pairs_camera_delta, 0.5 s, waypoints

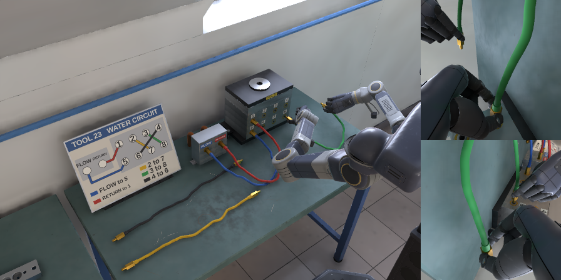R 543 -150 1913, -41 -4 91, -81 47 -35, 4, tips 16 34 124, 15 60 126, 7 46 63, -10 43 55, -22 42 51. L 367 -89 1848, -52 3 86, -81 29 -50, 4, tips 16 -33 124, 17 -59 126, 6 -45 63, -10 -44 56, -22 -43 51. Base. Camera 1220, 0 -75 -67

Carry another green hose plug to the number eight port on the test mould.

R: position x=+0 y=+0 z=+0 grip=-4 thumb thumb_x=+1 thumb_y=+15 thumb_z=-5 index index_x=+2 index_y=-16 index_z=-5 middle middle_x=+0 middle_y=+0 middle_z=+0 ring ring_x=+0 ring_y=+0 ring_z=+0 little little_x=+0 little_y=+0 little_z=+0 | L: position x=-6 y=-1 z=+2 grip=-4 thumb thumb_x=+1 thumb_y=-17 thumb_z=-6 index index_x=+2 index_y=+17 index_z=-6 middle middle_x=+0 middle_y=+0 middle_z=+0 ring ring_x=+0 ring_y=+0 ring_z=+0 little little_x=+0 little_y=+0 little_z=-1 | base forward=+0 left=+0 turn_left=+0.0
